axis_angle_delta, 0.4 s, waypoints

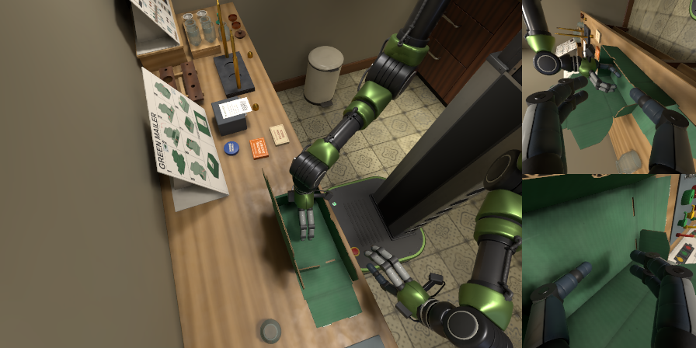R 471 95 818, 13 63 -77, 13 75 64, 54, tips 0 -33 144, 12 38 146, -12 37 146. L 352 248 924, 28 -88 -38, -11 36 -93, 60, tips 0 39 146, 12 -38 147, -12 -38 147. Base. Camera 629 297 1619, -9 -47 -88, -97 25 -4

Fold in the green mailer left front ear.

right position: -0.1 0.1 -0.7; rotation: -0.18 0.98 -0.09 0.2; gripper: 6.7; thumb: 0.0 -1.4 0.2; index: 0.0 0.0 0.0; middle: 0.0 0.0 0.0
left position: 0.1 0.0 0.0; rotation: -0.50 0.87 0.03 0.1; gripper: 6.0; thumb: 0.0 0.0 0.0; index: 0.0 0.0 0.0; middle: 0.0 0.0 0.0
base: 0.0 0.0 0.0
